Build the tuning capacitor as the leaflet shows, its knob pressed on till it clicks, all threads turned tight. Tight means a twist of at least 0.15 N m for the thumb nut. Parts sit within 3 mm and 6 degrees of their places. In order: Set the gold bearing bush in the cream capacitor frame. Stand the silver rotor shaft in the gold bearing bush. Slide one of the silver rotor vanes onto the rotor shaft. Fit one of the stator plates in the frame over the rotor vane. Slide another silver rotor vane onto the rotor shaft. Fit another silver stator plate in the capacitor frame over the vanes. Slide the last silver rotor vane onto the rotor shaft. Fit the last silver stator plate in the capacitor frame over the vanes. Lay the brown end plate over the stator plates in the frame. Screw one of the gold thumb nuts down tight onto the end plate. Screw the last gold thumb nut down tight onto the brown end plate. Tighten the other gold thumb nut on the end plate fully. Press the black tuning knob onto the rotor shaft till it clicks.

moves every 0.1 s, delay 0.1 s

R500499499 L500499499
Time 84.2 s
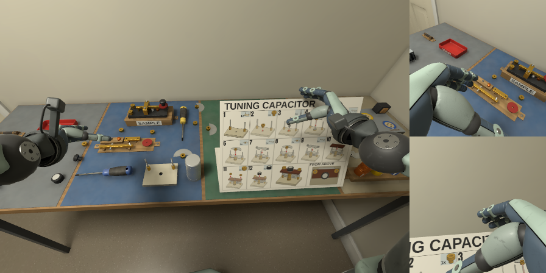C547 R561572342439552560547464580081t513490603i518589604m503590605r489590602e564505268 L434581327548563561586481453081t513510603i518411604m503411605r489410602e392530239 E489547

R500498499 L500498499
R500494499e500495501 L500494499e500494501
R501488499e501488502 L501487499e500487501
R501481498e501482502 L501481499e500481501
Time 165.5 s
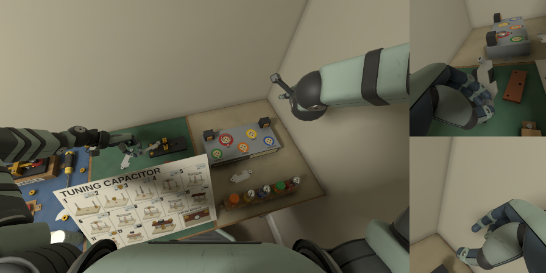C558 R568604354481583553581483557018t513519605i513560606m505537562r492534555e581517281 L437658331548581467434508425005t512473604i520454605m505455605r491464547e394567286 E500558

hold
hold
B500502502
B499508513
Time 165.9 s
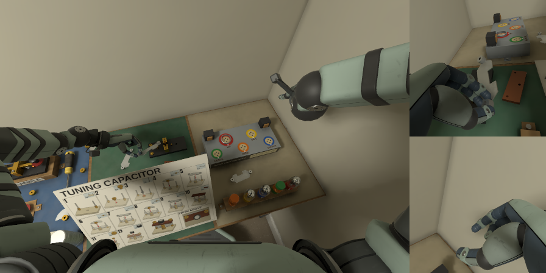C558 R567604354481583553581483557018t513519605i513560606m505537562r492534555e580517281 L437658331547581467434508425005t512473604i520454605m505455605r491464547e394567286 E500558

B497519531
B495530549
B494538559
B494539562
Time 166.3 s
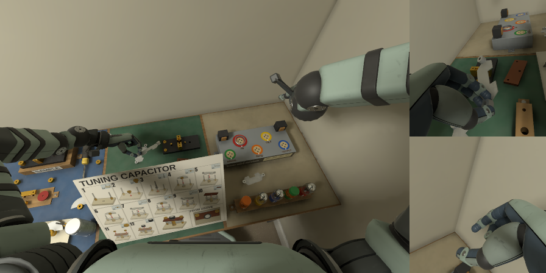C558 R566604354480583553581483557018t513519605i513560606m505537562r492534555e578517281 L436658330547582467434507425005t512473604i520454605m505455605r491464547e392567285 E500558

B494535555
B496525541
B498513521
L509496499
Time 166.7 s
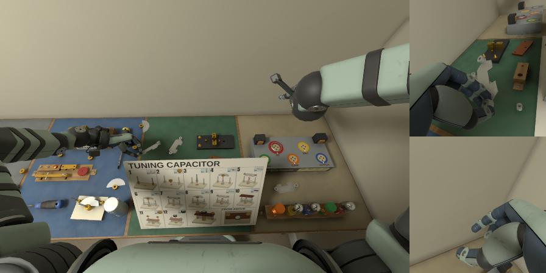C558 R569603354482583553581482556018t513519605i513560606m505537562r492534555e585517282 L440658331548581467434508425005t512473604i520454605m505455605r491464547e398567287 E500558

hold
hold
hold
hold
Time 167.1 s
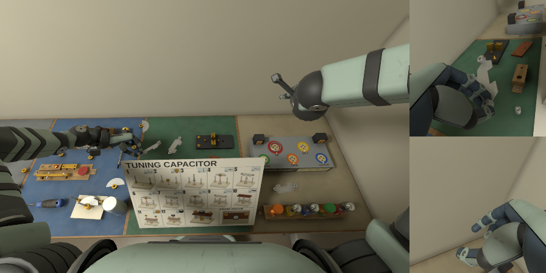C558 R567604354481583553581483557018t513519605i513560606m505537562r492534555e579517281 L437658330547582467434507425005t512473604i520454605m505455605r491464547e393567286 E500558

hold
hold
hold
L490496490503504504500
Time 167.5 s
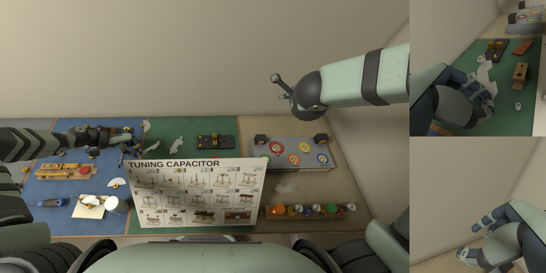C558 R568604354481583553581482557018t513519605i513560606m505537562r492534555e581517281 L438658331548581467434508425005t512473604i520454605m505455605r491464547e395567286 E500558

L475493479506508507500
L463490470508510509500
L458489466510512510500
L456488464511513510500
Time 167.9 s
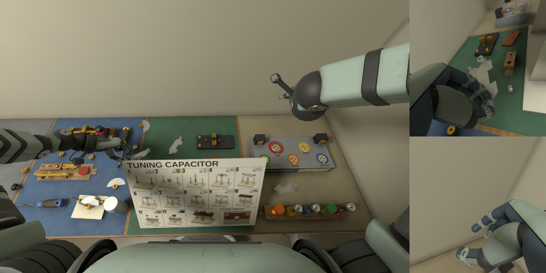C558 R568604354481583553581482557018t513519605i513560606m505537562r492534555e581517281 L424655320533590471424507435005t512473604i520454605m505455605r491464547e392557281 E500558

L457488464511514510500
L458489465512514509500
L457490465512514509500
L456491464512513508500
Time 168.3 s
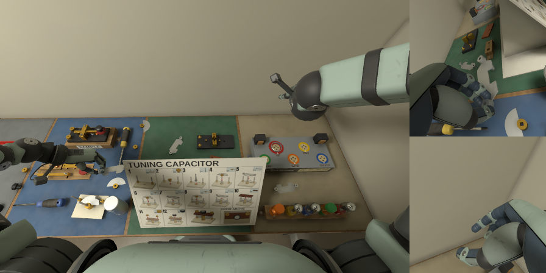C558 R567604354481583553581483557018t513519605i513560606m505537562r492534555e580517282 L405651307516597483412506453005t512473604i520454605m505455605r491464547e390547274 E500558

L456493465513513507500
L461504467513513506500
L467515472512512506500
L480523482508508504500
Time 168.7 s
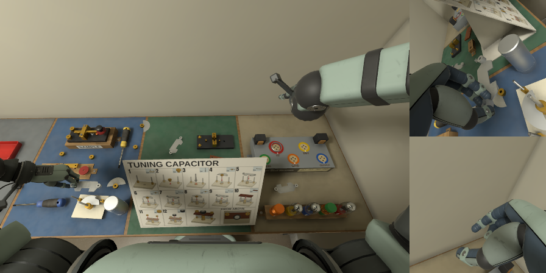C558 R568604355481583553581482557018t513519605i513560606m505537562r492534555e581517282 L389651296506600497405505468005t512473604i520454605m505455605r491464547e388546270 E500558

L493525493504505502500
L500516499
L501505499
L502499499
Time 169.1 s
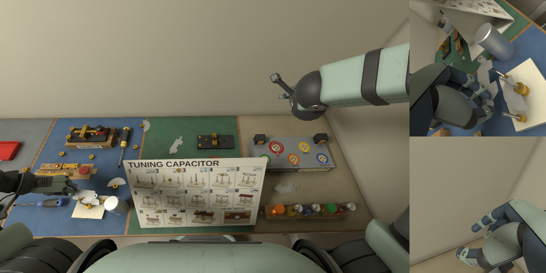C558 R568604355481583553581483557018t513519605i513560606m505537562r492534555e581517282 L386660293504600502403504475005t512473604i520454605m505455605r491464547e385554268 E500558

hold
hold
hold
L496503497501498500500
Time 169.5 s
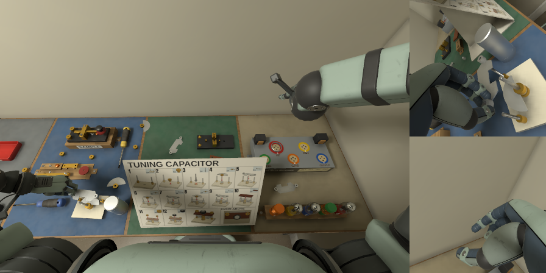C558 R568604355481583553581482557018t513519605i513560606m505537562r492534555e581517282 L386660293504600502403504474005t512473604i520454605m505455605r491464547e385554269 E500558

L492506494502496499500
L493505494502496499500
hold
hold
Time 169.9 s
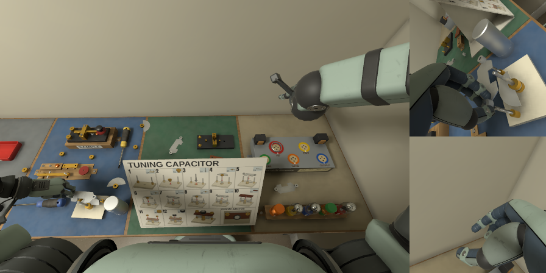C558 R568604355481583553581482557018t513519605i513560606m505537562r492534555e581517282 L383662291505600505405506470005t512473604i520454605m505455605r491464547e383556266 E500558

hold
Li499504499m499504499
hold
hold
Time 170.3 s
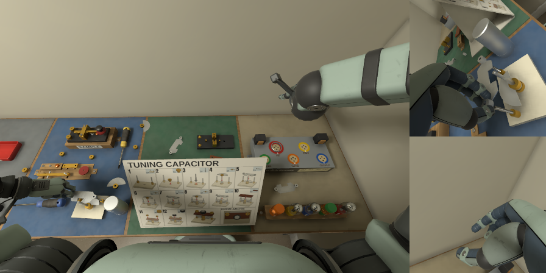C558 R568604355481583553581483557018t513519605i513560606m505537562r492534555e581517282 L383662291504600505405505470005t512472604i520453605m505455605r491464547e383556265 E500558

L501500499
L501501500i499506498
L501502500
L501502499
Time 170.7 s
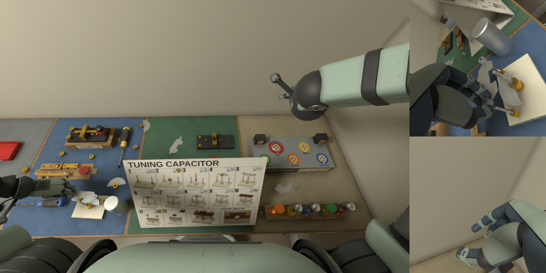C558 R568604355481583553581482557018t513519605i513560606m505537562r492534555e581517282 L383662292504600505405506470005t512472604i520454605m504455605r491464547e383557266 E500558

L502503499
L502503499
L502502499
hold
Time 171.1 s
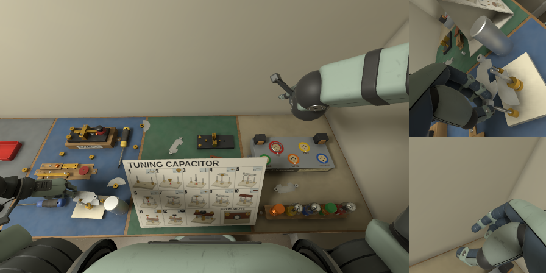C558 R568604355481583553581483557018t513519605i513560606m505537562r492534555e581517282 L383664292504600505405506470005t512472604i520454605m504455605r491464547e383558266 E500558

L500500500
L500501499
L499501498
L500502497
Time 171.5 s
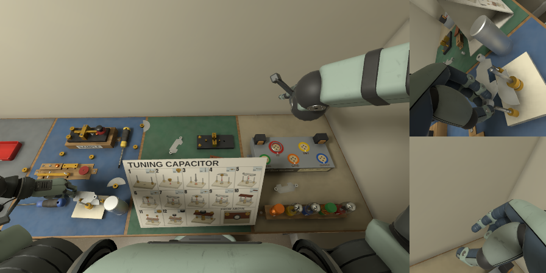C558 R568604355481583553581483557018t513519605i513560606m505537562r492534555e580517282 L383664292505600505405506470005t512472604i520454605m504455605r491464547e382559265 E500558

L501502497
L501503497
L501504498
L500505499
hold
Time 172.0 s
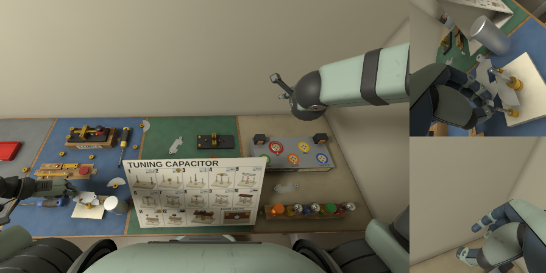C558 R567604355481583553581483557018t513519605i513560606m505537562r492534555e580517282 L383664292505600505405506471005t512473604i520455605m504456605r491464547e382559266 E500558

hold
hold
L500501498
L500498498
L500495498
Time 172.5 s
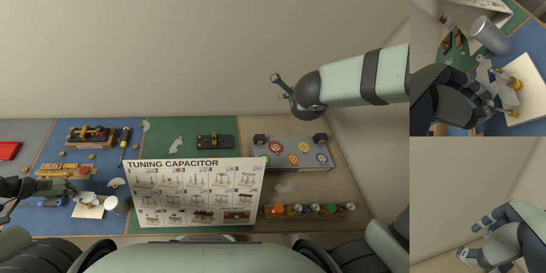C558 R567604355481583553581483557018t513519605i513560606m505537562r492534555e580517282 L383664292505600505405506470005t512473604i520455605m504456605r491464547e382558266 E500558

L501492499t500490497
hold
L502496499
hold
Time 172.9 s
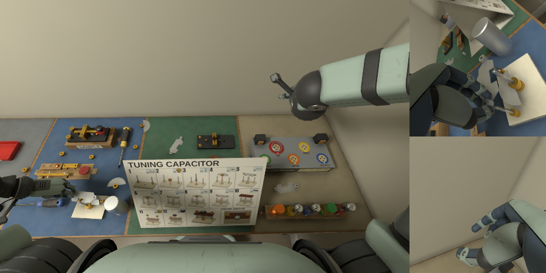C558 R568604355481583553581482557018t513519605i513560606m505537562r492534555e581517282 L383662292504600505405506470005t512472604i520454605m504455605r491464547e383557266 E500558

hold
L500499498501498499500
L500499497502495498500m500505497
hold
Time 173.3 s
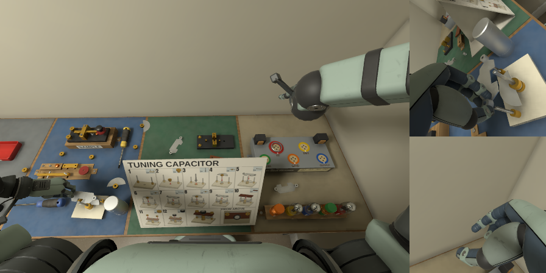C558 R568604355481583553581483557018t513519605i513560606m505537562r492534555e581517282 L383662291505600505405506469005t511472604i520454605m504455605r491464547e383557265 E500558

hold
hold
hold
L501499500499500500500
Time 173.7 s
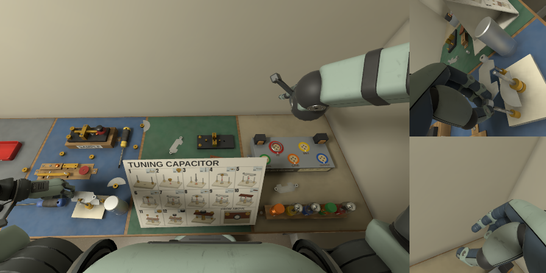C558 R568604355481583553581482557018t513519605i513560606m505537562r492534555e581517282 L383662291506600507406508466005t511472604i520454605m504455605r491464547e382557264 E500558

L500499500498500500500
L500501500498500500500
L501502499
L501503499
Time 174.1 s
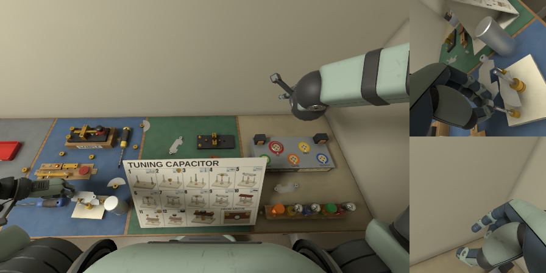C558 R568604355481583553581483557018t513519605i513560606m505537562r492534555e581517282 L383662291506600504406507466005t511472604i520454605m504455605r491464547e382558264 E500558

L501502499
L502502499
L502501499
L501501500
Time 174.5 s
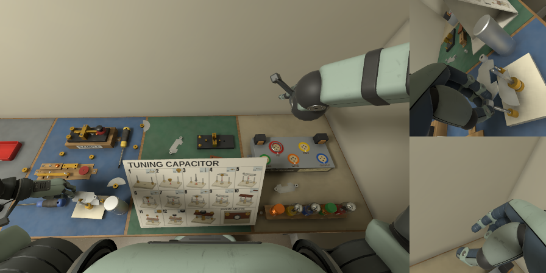C558 R568604355481583553581482557018t513519605i513560606m505537562r492534555e581517282 L383664291506600504406507466005t511472604i520454605m504455605r491464547e382559264 E500558

hold
L500500499
L500501498
L501501497i498506498
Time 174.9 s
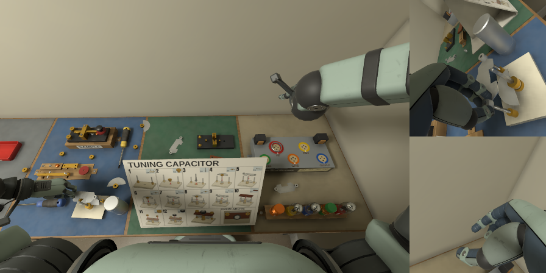C558 R568604355481583553581483557018t513519605i513560606m505537562r492534555e581517282 L383664292506600504406507466005t511472604i520454605m504455605r491464547e382559264 E500558

L502501497
L502501499
L501501500
hold
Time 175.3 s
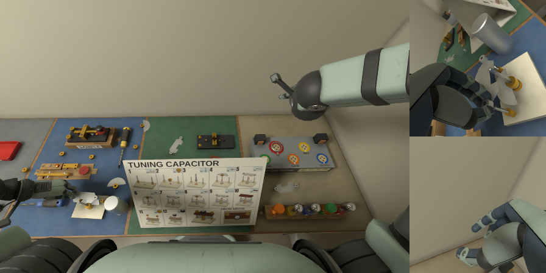C558 R568604355481583553581482557018t513519605i513560606m505537562r492534555e581517282 L383665291506600504406507466005t511473604i520455605m504455605r491464547e382560264 E500558

hold
L501499499
hold
hold
L501500499498499500500
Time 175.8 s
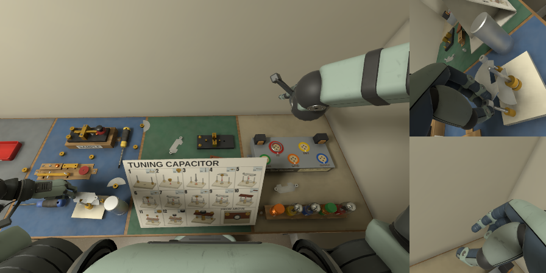C558 R568604355481583553581483557018t513519605i513560606m505537562r492534555e581517282 L383665291506600504406507466005t511473604i520455605m504455605r491464547e382560264 E500558

L501501499497498500500
L501503499498500501500
L501504499499502501500
L501505499500501500500
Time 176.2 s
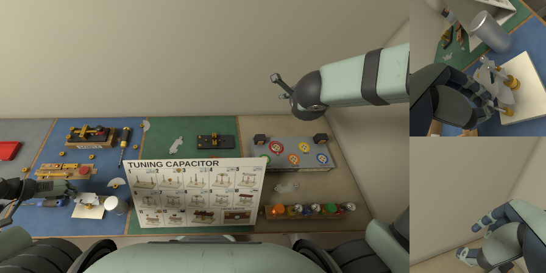C558 R568604355481583553581483557018t513519605i513560606m505537562r492534555e581517282 L383667291505600501406505466005t511473604i520455605m504455605r491464547e382561265 E500558

L501505499500499500500
L501505498500500500500
L501504499500502500500
L501503499500501500500t502490497i499506497m501504498
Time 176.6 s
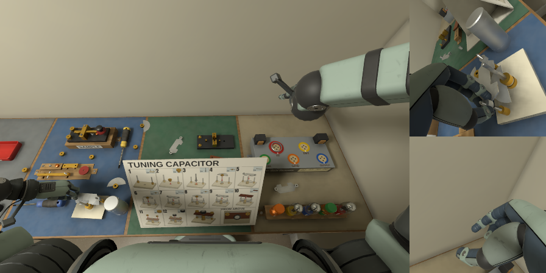C558 R568604355481583553581482557018t513519605i513560606m505537562r492534555e581517282 L383669291506600501406506466005t511473604i520455605m504455605r491464547e382563265 E500558

L502502499500499500500
hold
hold
hold
L501500498501499501500
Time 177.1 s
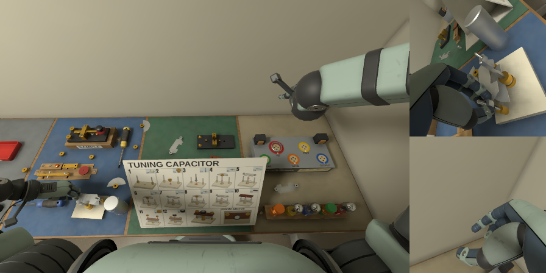C558 R568604354481583553581482557018t513519605i513560606m505537562r492534555e581517282 L383670291506600501406506466005t512473604i520455605m506455605r491464547e381564264 E500558

L502501498503499502500
L502503499502501501500
L501505499501502500500
L501506499500500500500
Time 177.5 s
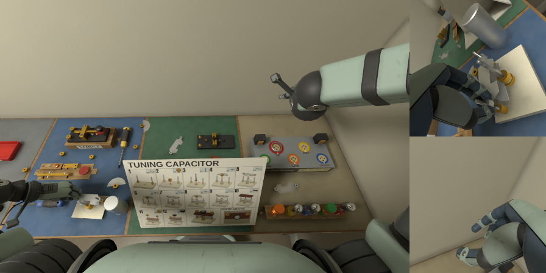C558 R568604355481583553581483557018t513519605i513560606m505537562r492534555e581517282 L383671291505600503406505466005t512473604i520455605m506455605r491464547e381565264 E500558

L501505499
L501505499
L501505499500502500500
L501504499500501499500
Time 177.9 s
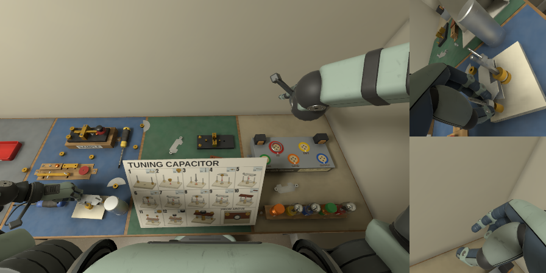C558 R568604355481583553581483557018t513519605i513560606m505537562r492534555e581517282 L383674291505600503406505466005t512473604i520455605m506455605r491464547e381568264 E500558

L500502499500500498500
L500500499501499498500
hold
L501499499500500500500
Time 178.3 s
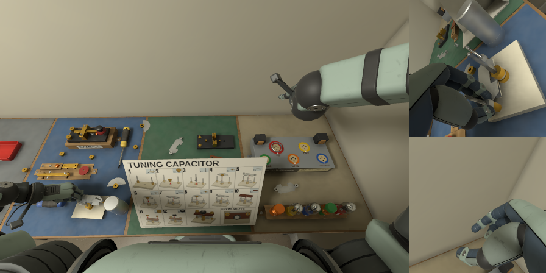C558 R568604355481583553581483557018t513519605i513560606m505537562r492534555e581517282 L383675291507600504406508466005t512473604i520455605m506455605r491464547e380570262 E500558

hold
Lt501492498i499504499m499503499
Lt500497500i500501500m500501500
Lt500501500i500500499m500499500
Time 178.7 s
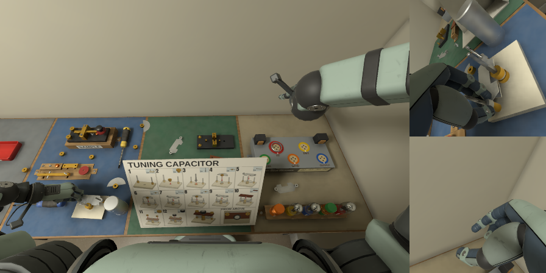C558 R568604355481583553581483557018t513519605i513560606m505537562r492534555e581517282 L383675291507600503406508466006t512473604i521454605m505455605r491464547e380570263 E500558

Li500500499
Lt500501500i500499500
Lt500501500m500499500
Lt500503500i500497500m500497500
Lt500506500i499491500m500490500r500501502
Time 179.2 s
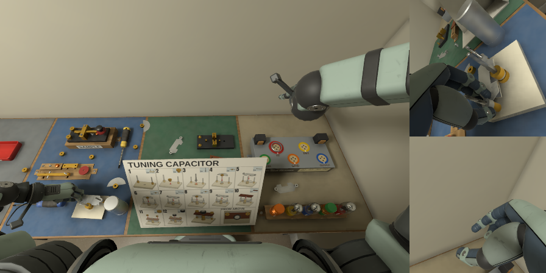C558 R568604355481583553581483557018t513519605i513560606m505537562r492534555e581517282 L383675291507600503406508466009t512475604i521453605m506453605r491464547e380570263 E500558

Lm500489500r500502505
Lt501503500m500493500r500502506
Lt501500500i500497500
Lt501498500r500500504
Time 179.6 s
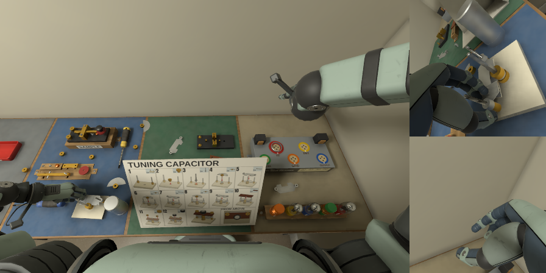C558 R568604355481583553581483557018t513519605i513560606m505537562r492534555e581517282 L383675291507600503406508466024t512480604i520444605m506443605r491466552e380570263 E500558

L501498499
L501491499t500499500
L501483499e500485498
L502475499
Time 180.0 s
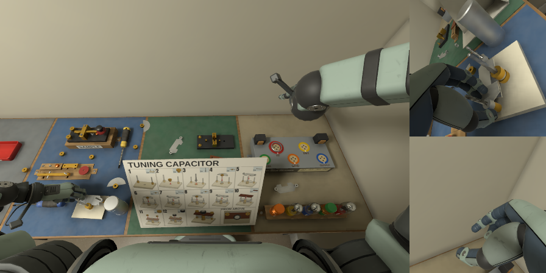C558 R568604355481583553581482557018t513519605i513560606m505537562r492534555e581517282 L383673291507600503406507466023t513479604i520443605m506443605r491466555e381566263 E500558

L502471499
L501470499
L501472499
L501482499
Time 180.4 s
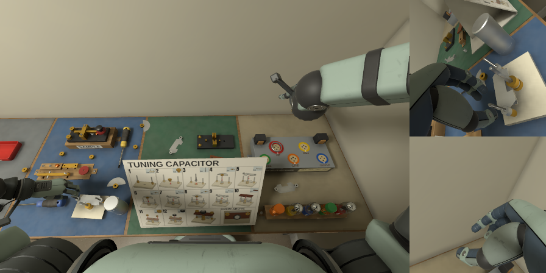C558 R568604355481583553581483557018t513519605i513560606m505537562r492534555e581517282 L383662292507600503406507466023t513479604i520443605m506443605r491466555e382556263 E500558

hold
hold
hold
L501499499
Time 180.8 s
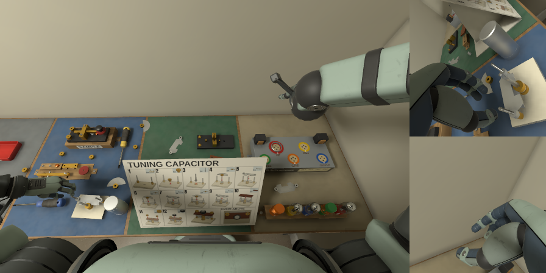C558 R568604355481583553581483557018t513519605i513560606m505537562r492534555e581517282 L383659291507600503406508466023t513479604i520443605m506443605r491466555e383555263 E500558

hold
Lt500503501i500495502m499503498
Lt500513502i498485502m499514488
Lt500524500i495475500m499521472
Lt500527498i494475497m500515468
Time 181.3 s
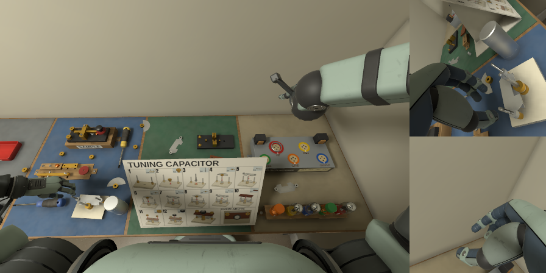C558 R568604355481583553581483557018t513519605i513560606m505537562r492534555e581517282 L383659291507600503406508466030t513486606i519433607m505453598r491466555e382555263 E500558

Lt500520497i494483496m501506471
Lt500511498m501501486
Lm500501494
Li500499500m500500497
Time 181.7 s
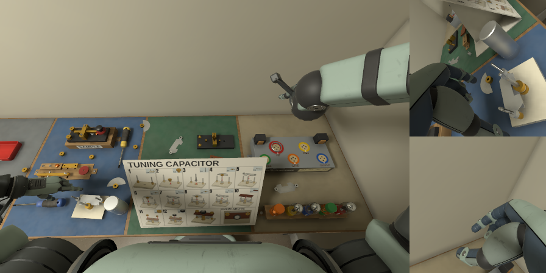C558 R568604355481583553581483557018t513519605i513560606m505537562r492534555e581517282 L383659291507600503406508466060t513510603i513412603m505464565r491466555e383555263 E500558

hold
hold
hold
L512495507496496499500t500499501i500507502
L524490515492493499500t500495501i500510501
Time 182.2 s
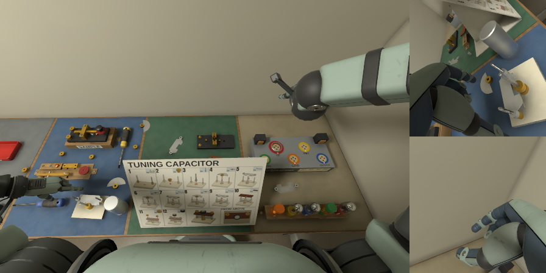C558 R568604355481583553581482557018t513519605i513560606m505537562r492534555e581517282 L384658292507600501407507464060t513510603i513413604m505463563r491466555e383554264 E500558

L533489522489491498500t500492501i500512501
L537493525487489497500t500489501i500511500
L538501525487488496500t500490500i500511500
L536509524487488495500t500493499i500511500
